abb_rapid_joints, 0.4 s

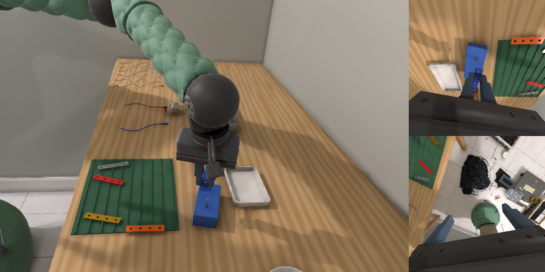R joints 95 29 -81 114 -82 98 -94, 642 17 268, 0 0 -100, 0 -100 0, 110. L joints 92 23 -105 45 93 -94 -35, 1037 322 88, -16 22 -96, -84 -55 2, 15. Torso joints 626. Camera 1376 -111 498, -55 68 -49, 75 66 8
T_ROB_R: MoveAbsJ [95.3,29.0,-81.5,114.3,-81.6,98.2,-93.8], vmax, fine, tool0;
T_ROB_R: g_MoveTo 110.0;
T_ROB_L: MoveAbsJ [92.3,22.9,-105.1,45.1,92.9,-94.3,-35.4], vmax, fine, tool0;
T_ROB_L: g_MoveTo 15.0;
Set_torso [626.3];

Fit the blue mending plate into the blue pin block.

T_ROB_R: MoveAbsJ [95.4,29.1,-81.4,114.4,-81.6,98.3,-93.7], vmax, fine, tool0;
T_ROB_L: MoveAbsJ [91.0,20.6,-104.9,40.4,92.1,-93.8,-35.9], vmax, fine, tool0;
T_ROB_L: g_MoveTo 0.0;
